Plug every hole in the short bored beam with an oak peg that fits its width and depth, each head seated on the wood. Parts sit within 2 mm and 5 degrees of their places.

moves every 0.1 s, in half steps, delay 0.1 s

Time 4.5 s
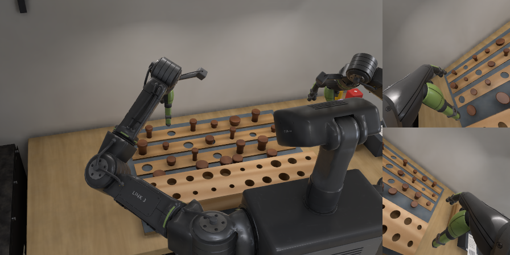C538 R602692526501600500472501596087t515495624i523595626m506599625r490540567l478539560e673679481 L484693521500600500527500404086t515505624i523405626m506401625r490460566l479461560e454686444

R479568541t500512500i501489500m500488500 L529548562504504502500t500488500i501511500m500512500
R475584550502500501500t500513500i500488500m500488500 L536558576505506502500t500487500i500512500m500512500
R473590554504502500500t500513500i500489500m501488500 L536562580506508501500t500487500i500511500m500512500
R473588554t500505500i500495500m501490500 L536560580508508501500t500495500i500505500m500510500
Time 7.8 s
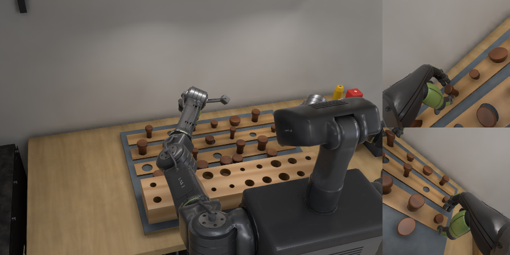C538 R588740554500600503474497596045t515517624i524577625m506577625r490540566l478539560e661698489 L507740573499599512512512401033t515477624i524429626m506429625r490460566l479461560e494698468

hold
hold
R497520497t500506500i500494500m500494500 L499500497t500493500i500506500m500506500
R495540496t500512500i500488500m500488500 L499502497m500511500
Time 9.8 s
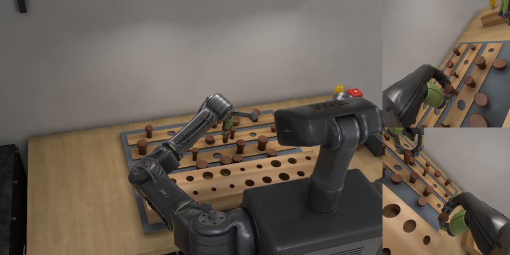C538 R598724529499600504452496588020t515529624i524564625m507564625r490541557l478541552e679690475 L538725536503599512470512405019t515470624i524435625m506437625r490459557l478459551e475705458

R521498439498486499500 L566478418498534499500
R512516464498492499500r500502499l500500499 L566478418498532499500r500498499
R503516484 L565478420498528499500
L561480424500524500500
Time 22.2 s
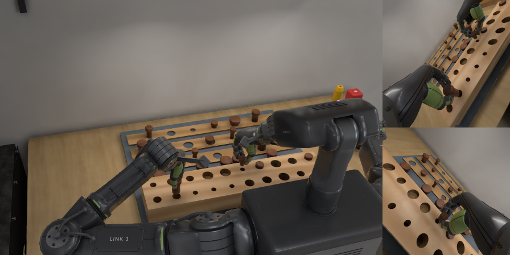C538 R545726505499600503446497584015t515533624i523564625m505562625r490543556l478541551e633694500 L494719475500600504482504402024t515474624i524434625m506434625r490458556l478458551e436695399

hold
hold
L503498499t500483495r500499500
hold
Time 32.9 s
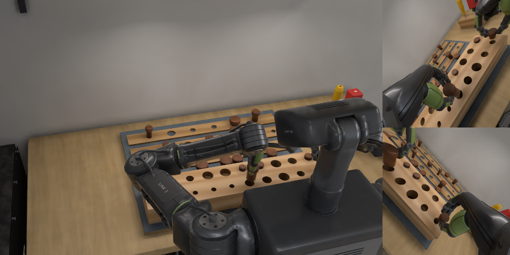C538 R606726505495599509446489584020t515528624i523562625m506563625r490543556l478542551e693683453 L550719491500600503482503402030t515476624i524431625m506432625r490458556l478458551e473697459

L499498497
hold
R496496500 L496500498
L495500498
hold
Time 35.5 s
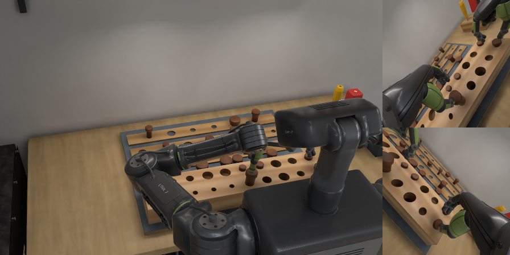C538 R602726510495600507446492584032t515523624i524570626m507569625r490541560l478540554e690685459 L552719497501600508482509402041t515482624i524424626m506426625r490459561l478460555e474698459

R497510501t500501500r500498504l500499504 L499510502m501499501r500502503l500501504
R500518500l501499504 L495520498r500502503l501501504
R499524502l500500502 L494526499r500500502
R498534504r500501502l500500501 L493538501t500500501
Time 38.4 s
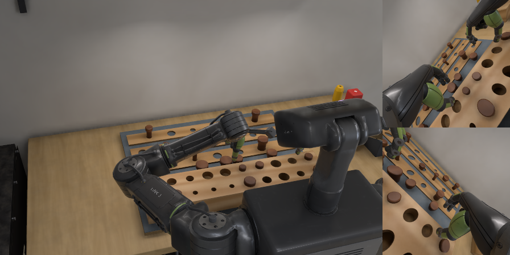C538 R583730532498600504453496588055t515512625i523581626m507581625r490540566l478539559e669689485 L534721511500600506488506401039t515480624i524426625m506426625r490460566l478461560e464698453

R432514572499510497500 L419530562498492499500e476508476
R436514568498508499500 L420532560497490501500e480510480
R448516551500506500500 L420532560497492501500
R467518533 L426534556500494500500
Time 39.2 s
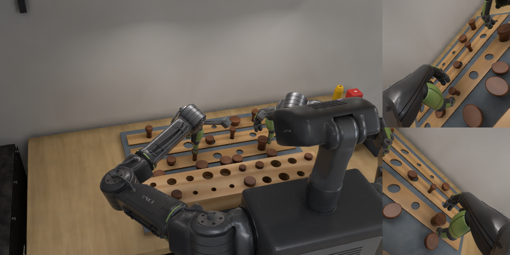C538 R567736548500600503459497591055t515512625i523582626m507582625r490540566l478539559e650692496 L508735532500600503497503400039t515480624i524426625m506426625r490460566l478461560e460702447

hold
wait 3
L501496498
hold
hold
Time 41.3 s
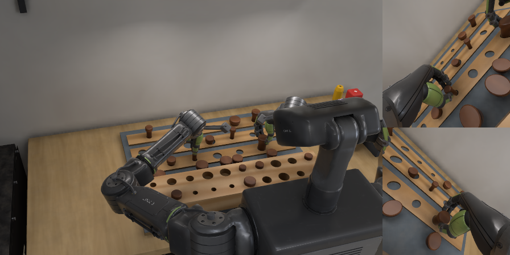C538 R567735548500600503459497591030t515524624i524569625m506569625r490540561l479539555e650692495 L509735531499600504497504400015t515468624i524438625m505438625r491460560l480461555e460703447

R498416462500488500500r500500497l500500498 L509424460500508500500r499500497l500500498e483464494
R495420434500482500500 L516426437500512500500e474466484
R494440412500478500500r500501497l500500498 L522442418500514500500t501485495r500499498l500499498e471476476
R492462397500476500500 L525458406498516499500
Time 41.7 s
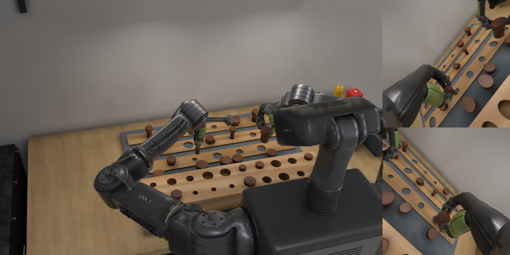C538 R566721533499600503446497584030t515524624i524568626m506569625r491540558l479539553e654686494 L513721517500600504488504401015t515468624i524438625m505438625r490460558l479460552e455697443

R491476390500474500500 L528466401498518499500
R491484388498472499500 L528474401498520499500r499499499l500499499
R491488388498472499500r499501499l500501499 L528478401498518499500
R491490390498476499500 L528484401498516499500
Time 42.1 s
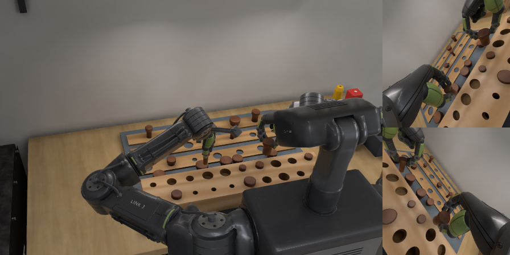C538 R565717509499600503431497572030t515524624i524568626m506569625r490541557l479540552e658684492 L518716496500600504475504403015t515468624i524438625m505438625r490459557l478459551e449695436

R491494395498478499500 L528494405498514499500r500498499l500499500
R493508420498484499500r500502499l500501500 L519512429498510499500
R495518447498490499500 L513526457498508499500
R498516475 L506520483
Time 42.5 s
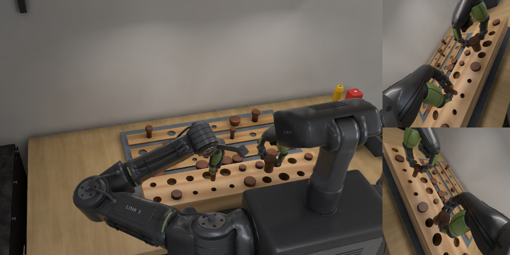C538 R563720494499600502423498564030t515524624i524568626m506569625r490543556l478541551e658685492 L522719483501600504468504405015t515468624i524438625m505438625r490457556l478458551e446696431

hold
R501498498499500502500 L501498498
hold
R501498498
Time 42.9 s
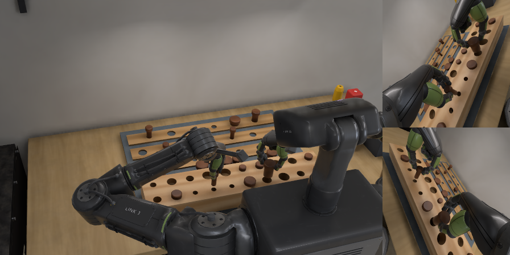C538 R563720494498600502423498564030t515524624i524568626m506569625r490543556l478541551e658685492 L522719483501600503468503405015t515468624i524438625m505438625r490457556l478458551e446697431

L501498498
hold
L500500500
R502500501
hold
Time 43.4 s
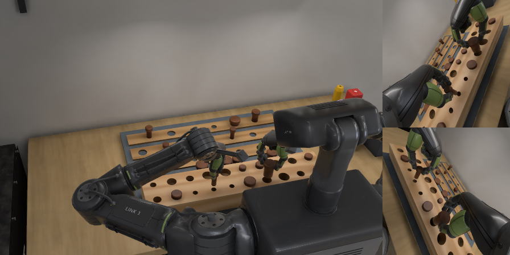C538 R563720494498600502423498564030t515524624i524568626m506569625r490543556l478541551e658686492 L522719483501600503468503405015t515468624i524438625m505438625r490457556l478458551e446697431

R501498498
hold
hold
R499510497t501524493i498487496m500489496 L502510496502500501500t501478492i498512496m500511495
R499522497t501527491i498485495m500487495 L502522496504500500500t502475490i498513495m500513494
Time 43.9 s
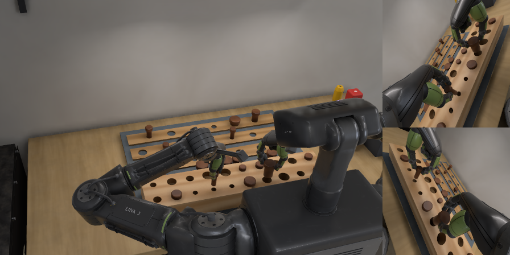C538 R563722494498600502423498564029t514524624i524568625m506569625r490543556l478541551e658686492 L522721483501600504468504405014t515468624i524439625m506438625r490457556l478458551e446697431

R499524497t502528491i498484495m500486495 L502524496t502474490i497514495m500514494
R501520498 L502520496i497514495
R503520499 L501520498e497506492
R502520501 L500520500t503473489e497502492
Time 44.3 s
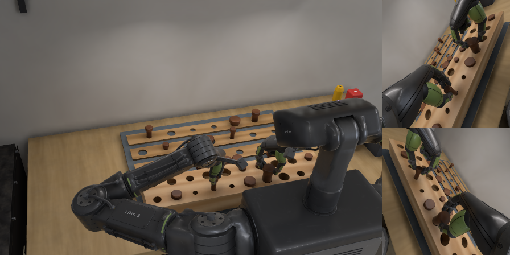C538 R563726494498600502424497564029t513524624i524567625m507568625r490543556l478541551e659689492 L522725483501600505468505406014t515468624i523439625m506438625r490457556l478458551e446700429

R502518501 L498518499e499506493
hold
hold
R500510500
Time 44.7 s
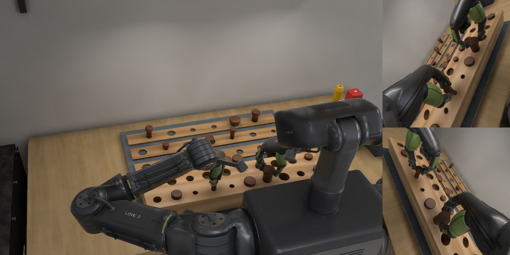C538 R563727494498600502423497564029t513524624i524567625m507568625r490543556l478541551e659689491 L522726483501600506468506406014t515467624i523439625m506438625r490457556l478458551e445700428

Rt503522494i498489497m500490497 Lt502480493i498510496m500511496
R500504500t501508498i499496499m500497499 L500504500t501493498i499504499m500504499
R501496498t500499500i500501500m500501500 L501496498t500501500i500499500m500499500
R501488498t500497500i500503500m500503500 L501488498t500503500i500497500m500497500
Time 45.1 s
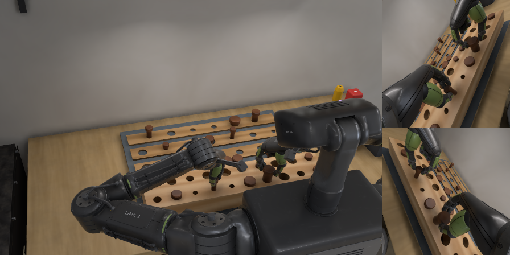C538 R563726494498600502423498564032t513522624i524569625m507570625r490543556l478541551e659689492 L522725483501600505468505406017t515470624i524437625m506437625r490457556l478458551e445700428

R498478499t500496500i500505500m500505500 L500480500t500504500i500495500m500495500
R490468507504500502500t501495500i500506500m500506500r500498503l500499502 L504470511t500513500i500487500m500487500r500502504l501502502
R483468514m500504500r500498506l500498505 L509468524t500513500m500490500r500501504l500501503
R477480521502500501500t501499500r500500505l500499504 L511480534t500508500i500493500r500502507l501502506
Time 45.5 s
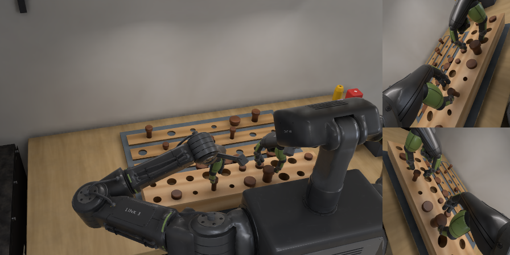C538 R561721496498600503424496564043t514517624i524574625m507575625r490541559l478540554e656687493 L523721485501600505468505406039t515480624i524426625m506426625r490459559l478460553e447698432

R477494521501500503500t501501500i499501500r500500503 L509494533t500502500
R486504511r500500502l501500502 L507504519t500499500r500500503l500500503
R497510501r500500502 L503508503r500500502l500500502
R502518496r500500502 L500518496r500500502l500500502
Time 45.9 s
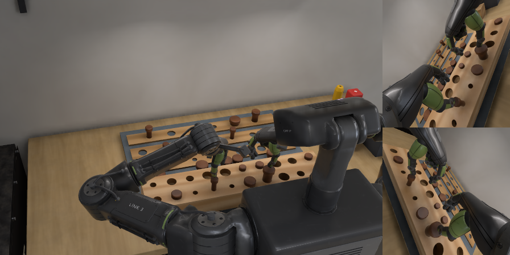C538 R558722500497600503424495564042t515518624i523575625m507575625r490541563l479540557e654687494 L524721490501600505468505406042t515482624i524425625m506425625r490459564l478460558e449698435

R501526498r500500502l500500502 L499528497
R500538500 L499538497500500500500r500500501
R500546504 L497544501
R500538504r500499501l500500501 L497534503
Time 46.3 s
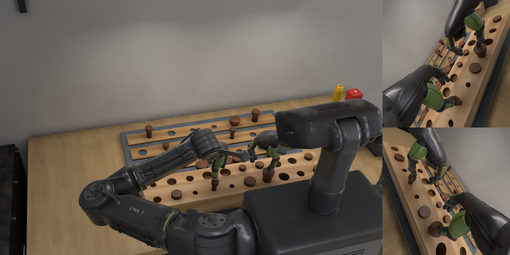C538 R558726499497600503424495564042t516518624i523575625m507575625r490541565l478540559e654690494 L524725490501600505468506406040t515480624i524425625m506425625r490460566l478461559e449701434

Lt500503501
Rr500499501
Rt498501501 Lt499503501
R502516501 L498516499
R502526501 L498524499t499503501
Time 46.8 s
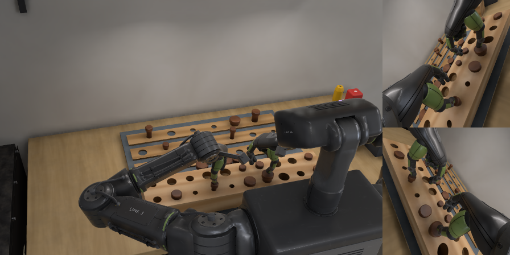C538 R558727499497600503424496564042t516518624i523575625m507575625r490540566l478539559e654690494 L524727490501600505468505406041t516481624i524425625m506425625r490460566l478461559e449701433

R502536501 L498534499
R502536501t498500500 L498538499
R501532503t498500500 L498538499t499502501
L498530499t499502501
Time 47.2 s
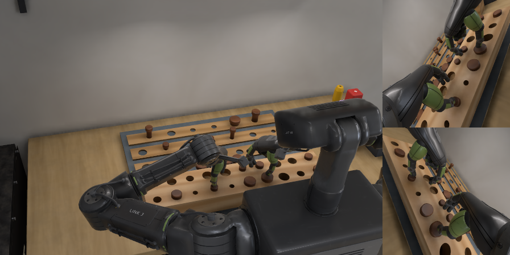C538 R558730499497600503423496564042t515519624i523575625m507575625r490540566l478539559e654692493 L524730490501600505468506406042t515482624i524425625m506425625r490460566l478461559e449703433

R501520503 Lt499502501
R501524503 L496524500
R500528504 L495520502
L497518503
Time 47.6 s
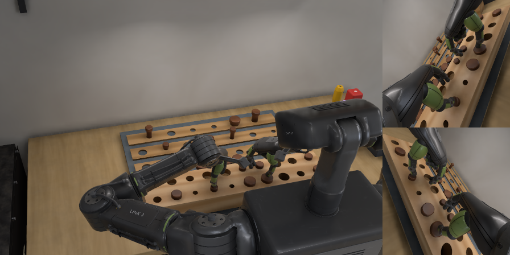C538 R558731499497600503423495564042t514518624i523575625m507575625r490540566l478539559e654693493 L524730490501600505467505406041t514481624i524425625m506425625r490460566l478461559e449703433

R503528503 Lt500504501
R503528503t499500501
Rt500500501
R503524503t500496501i500503500m500503500 L497516501t500501500
R503506503t500495501 L494500504t501494499i500503500m500503499
R499482506502500501500t500494501 L488484512t501487497i500506499m500506498r500500497l501500498
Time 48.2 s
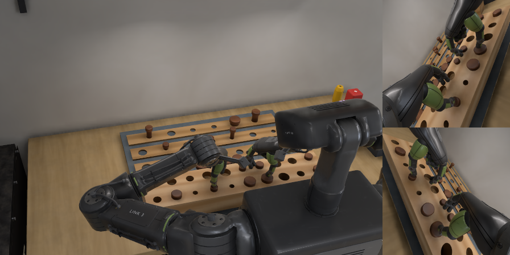C538 R558731499498600502423497564044t515518624i523577625m507578625r490540566l478539559e654692494 L524730490501600504468504406040t515480624i524425625m506425625r490460566l478461559e449703433

R487452525t499494501 L471480540503498499500t501481496i499509499m500509498
R472434542t500499500 L452488562503496499500t500505501i500499500m501498501r500500501l500500501
R457458562 L443500573500494500500r500500502e495490498
R446494576500500500500t501502499 L439508576500494500500t499512502i501495501r500500502
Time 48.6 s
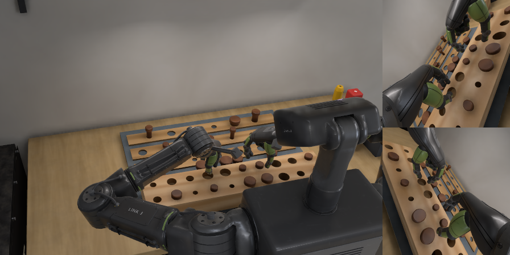C538 R552721508497600503423496564050t514514625i523578625m507578625r490540566l478539559e648688497 L515728502501600505470505405033t515476624i523428625m507428625r490460565l479461559e448701432

R442518584 L440514578500492500500
R444530584 L442516579500492500500
R447534583 L443514577502492501500
R448536582500500500500 L441512576502492501500
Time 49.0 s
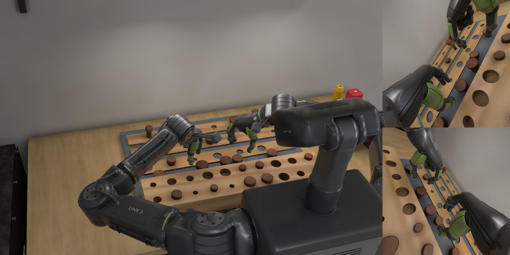C538 R541726525498600502423497564048t515515624i523578625m507578625r490540566l478539559e636690500 L503731518501600504475504403038t515480624i524426626m507426625r490460566l478461560e450701435

R446536581 L443512577502492501500
R445536583 L443514577501492503500
R447536583 L444516575499494502500
R449536578 L446518570500496500500e531494538
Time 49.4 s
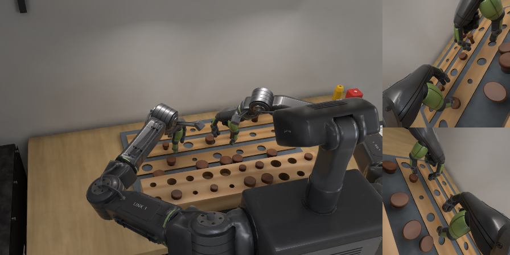C538 R527735545498600501423498564048t515515624i523578625m507578625r490540566l478539559e619693501 L489735537500600503480503402039t515480624i524426626m507426625r490460566l478461560e455701442

R460534559 L461524552502496501500e526498529
R475530537503502499500 L477528531e520504520
R490518517 L492518512
R500504504502500501500
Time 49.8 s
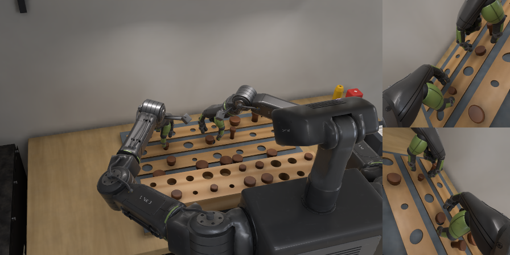C538 R520742554499600502424498564048t515515624i523578625m507578625r490540566l478539559e607694500 L482741545500600503482503402039t515480624i524426626m507426625r490460566l478461560e459701447

hold
hold
hold
hold
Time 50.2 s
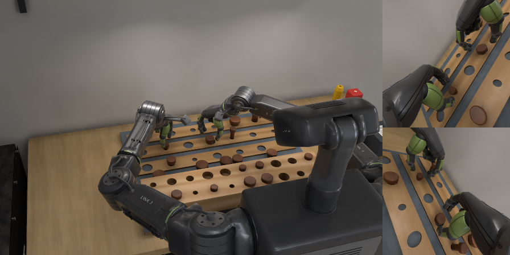C538 R521742554499600502423498564048t515515624i523578625m507578625r490540566l478539559e607695500 L482741545500600504482503402039t515480624i524426626m507426625r490460566l478461560e459701446

L505498498
hold
R503496497
hold
hold
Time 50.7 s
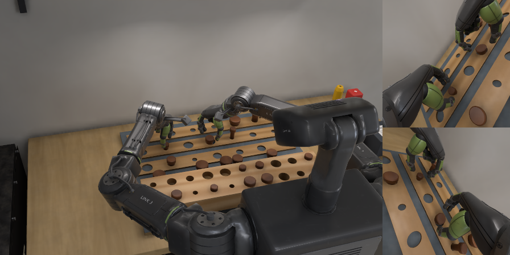C538 R521741554499600502423498564048t515515624i523578625m507578625r490540566l478539559e607695500 L483741545500600504482503402039t515480624i524426626m507426625r490460566l478461560e459701446

hold
R501514498t500512500i500488500m499489500 L503514499t500488500i500513500m500512500
R502530496 L503530499
R503526497t500511500i500488500m500488500 L503526497t500488500i500513500m499513500
R503510499i500495500m500496500 Lt500496500m499506500
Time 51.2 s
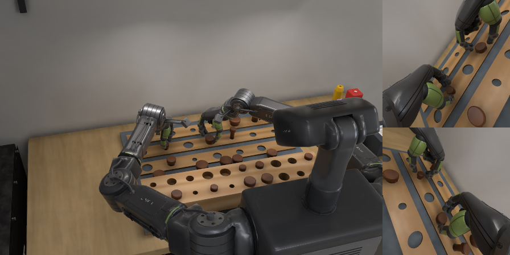C538 R521746554499600502423498564029t515525624i524568625m506569625r490540566l478539559e607697500 L483745545500600503482503402018t515470624i524437626m507436626r490460566l478461560e459703446

R503502497t500499500i500499500m500501500 L501500498t501498499i499503499m500501499
R503502497t500506498i499498499m500499499r500500499l501500499 L501502498t501491497i498505498m500503498r500500498l501500498
Rt501513496i499495498m500495498r500500497l501500497 L503500499t502484495i498507497m500505497r500500497
R501492498t502517496i499493498m500492498 L501494498t502483495i498509497m500506497r500500497l501500497
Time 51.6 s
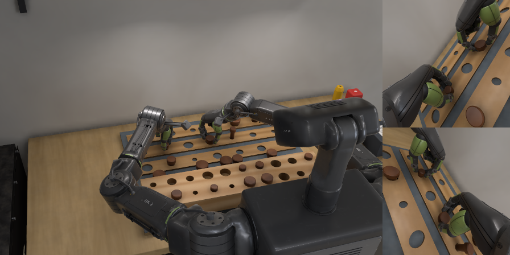C538 R521747554499600502423498564026t515526624i523567625m506568625r490540565l479540558e607697500 L483746545500600504482504402016t515470624i524439626m506438625r490460564l479461558e459704446

R502478496t502515496i499492498m500492497r500500497l501500497 L502478496t502483495i498511497m500508497r500500497
R507464494t501515496i499491498m500492497r500500497 L504460491r500500497l501500497
R528452477r500500497l500500498 L517446464r500500497
R551444460500502500500r500500497l500500498 L527440435r500500497l500500498
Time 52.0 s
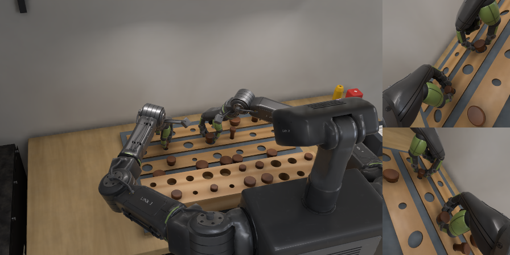C538 R522742554499600502423498564025t515527624i524566625m506567625r490540561l479540555e611694501 L483740544500600504482504402015t515469624i524439626m506439625r490460561l479461555e457701444

R570448448500504500500r500500497l500500498 L535446413r500499497l500500498
R577462441500504500500 L539456404
R584472437498504499500r500501498l500501498 L539466399t502482494r499499498l500499498e462490448
R584476437498504499500 L540470397e467486452
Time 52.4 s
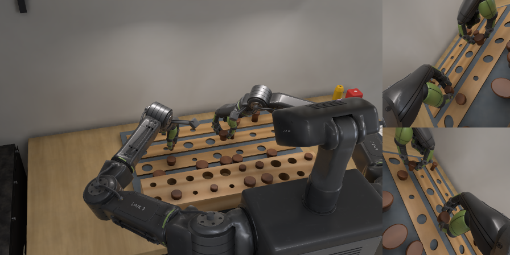C538 R536732543498600503425497566025t515527624i524566625m507567625r491540558l479540553e631691501 L491730525500600504482504402015t515469624i524439626m506439625r491459558l479460553e448699433

R584478437498506499500 L540472397
R584478437498506499500t502515496r499501499l500501499 L540472397t502483495i498510496r500499499l500499499
R584476437498506499500 L540470397
R584478437498506499500 L541472396
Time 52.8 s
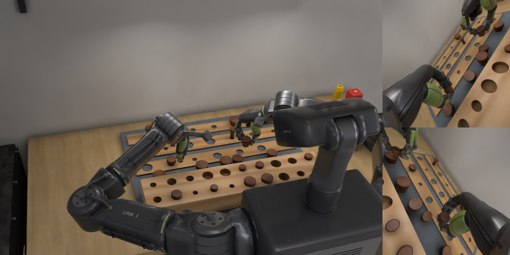C538 R556727528499600503429497570025t515527624i524566625m507567625r490541557l478541551e650689496 L500723501500600504482504402015t514469624i524439626m506439625r490458556l478459551e442697423

R584480435498506499500r500502499 L541480396
R584480435498506499500 L538490401
R582478436498506499500 L529510427
R582480436498504499500 L518524455
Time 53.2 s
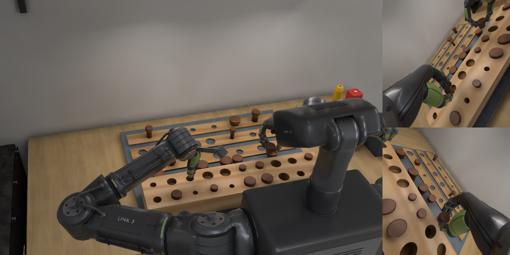C538 R574723515499600503432497573025t516527624i524566625m507567625r490543556l478541551e668687486 L507722481499600505482504402015t514469624i524439626m506439625r490458556l478459551e440696417

R581488438498504499500 L507520479
R577500443498504499500
R557514458 L501500498498500499500
R532526473
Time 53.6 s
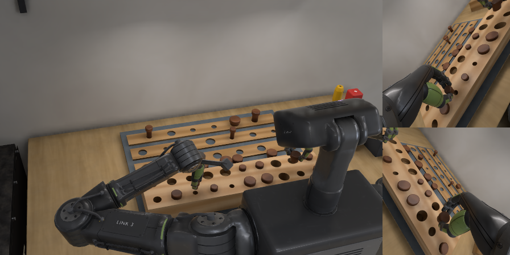C538 R590723503499600502434497575025t516527624i524566625m507567625r490543556l478541551e682685471 L508725479500600503482503402015t514469624i524439626m506439625r490458556l478459551e439697415

R512520488
hold
R500498500
hold
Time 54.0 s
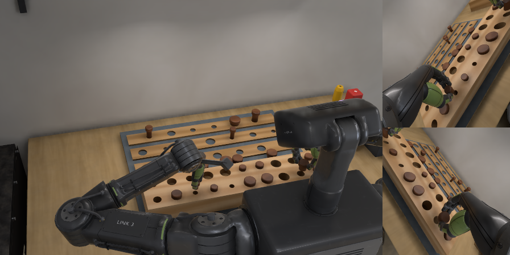C538 R591726502499600502434498575025t516527624i524566625m507567625r490543556l478541551e684686469 L508725479500600503482503402015t514469624i524439626m506439625r490458556l478459551e439697416

hold
hold
hold
L499498497
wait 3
R499512497502502501500t502523493i498488496m499489496 L501510498t504475491i498514495m499510496r500499500
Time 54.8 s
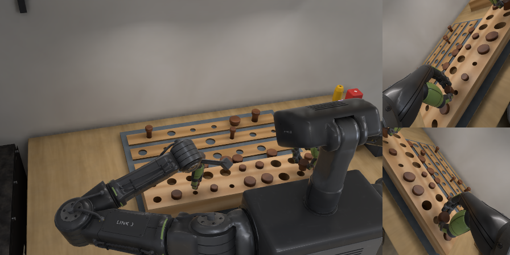C538 R591726502499600502434498575025t516527624i524566625m506567625r490543556l478541551e684686469 L508725479500600503482503402015t514469624i524439626m506439625r490458556l478459551e439697415

R499524497504502502500t502526491i498486495m499487495 L501522498t504472489i497515494m499512495e499504493
R500524496t502527491i498485495 L501524498i497516494
R499520497t503527491i498486496m500487495 L499520497
R501520498 L498520499
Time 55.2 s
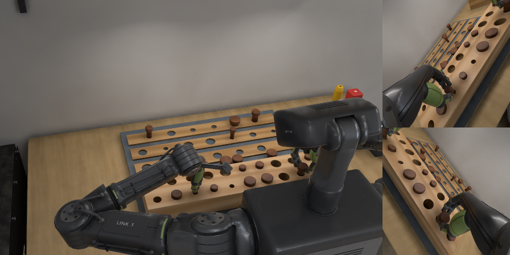C538 R591731502498600503434496575024t515527624i524565625m506566625r490543556l478541551e684687469 L508730479500600503482503402014t515468624i524439626m506439625r490457556l478459551e439698414

R500520500 L498520499
R502516501 L498516499
L498510499500500500500
hold
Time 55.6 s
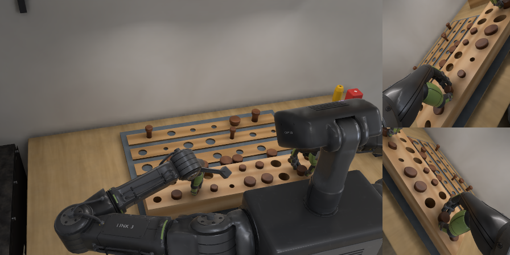C538 R591732502498600504434495575024t516527624i524565625m506566624r490543556l478541551e684688468 L508732479500600504482504402014t515468624i524439626m506439625r490457556l478459551e439699413

hold
R503502499t501514496i499493498m500494498 L500502500t502486496i498508498m500506498
R501496498t499500500i500499500m500499500 L501496498t500499500i500501500m500501500
R501488498t500498500i500502500m500502500 L501488498t500502500i500498500m500498500
R500478500500498500500t500496500i500504500m500504500 L501478498t500504500i500496500m500496500
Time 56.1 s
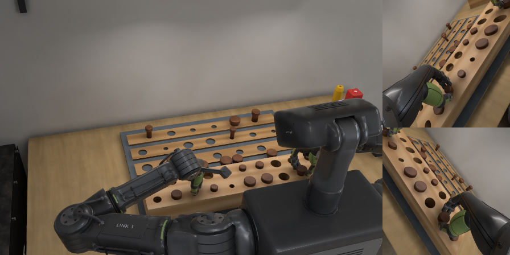C538 R591732502498600503434496575028t515524624i524567625m506567625r490543556l478541551e684688468 L508731479500600503482503402017t514470624i525438626m506438626r490457556l478459551e439699413

R493468506502498501500t500497500i500504500m500504500 L502468505503500499500t500505499i499493499m500494499r500501502l500501501
R485466513m500502500 L504468515504500500500t501504500i500495499r500501504l500501504
R482480520i500502500m500501500r500499504l500500502 L504480524t501501500r500501503l500501503
R481494522m500501500l500499503 L504494524i500501500r500501506l501501505
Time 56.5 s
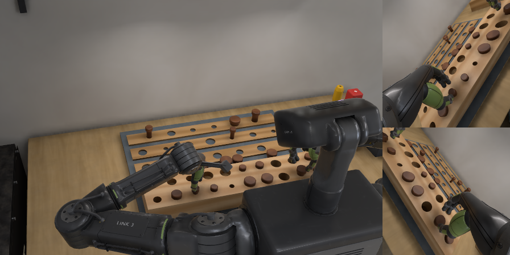C538 R589726504498600504434496575034t515522624i524570625m507570625r490543556l478541551e682687472 L509726481500600505482505402027t515475624i524432625m506433625r490458559l478460554e440697417

R488504512i500501500r500497504l501498506 L503504512t500499500i500501500l501501504
R497510501502500501500m500501500r500499505 L500510500r500501505l501501504
R503518499r500499505l500500503 L499518497503500499500r500500502l500500502
R502524501r500500504l500500502 L498526499r500500502
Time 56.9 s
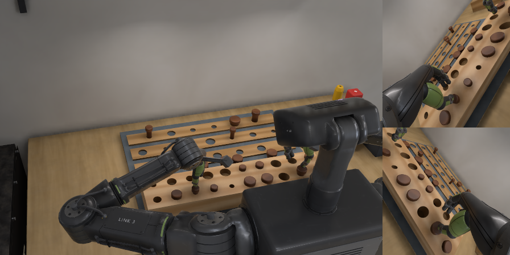C538 R587728507498600504434495575035t516521624i524571625m507572625r490540563l479539557e681688473 L509727484500600505482505402026t515474624i524433625m506432625r490460565l479461559e441699418

R501530503t499500500l500500502 L497534501
R500532504t499501500 L497536503
R500526504t499501500 L497528503
R500520504 L497526503497500501500
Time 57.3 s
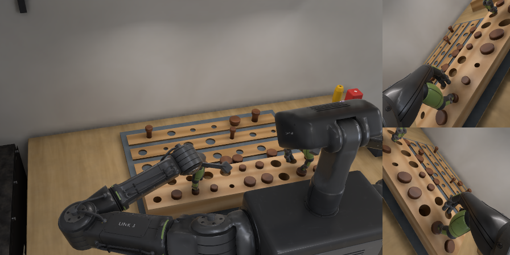C538 R587731507497600505434495575035t515522624i524571625m507572625r490540565l479540559e680689473 L509730484501600507482507402024t515472623i524433625m506432625r490459566l478461559e441700416

R500522504 L498522504t499503502
R500526504t499499501 L498518504t499504502
R500526504 L498516504t499505502
Lt499505502
